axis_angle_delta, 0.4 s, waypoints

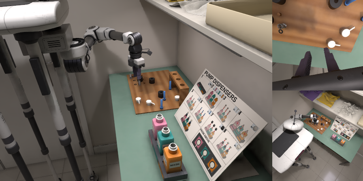R 559 59 152, 0 -1 -100, 37 -93 1, 32. Base. Camera 406 -1012 703, 11 85 -52, 98 -17 -6

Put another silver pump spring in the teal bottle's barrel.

position: -0.8 15.4 -3.4; rotation: 0.98 -0.12 0.17 0.3; gripper: 3.1
base: 0.0 0.0 0.0
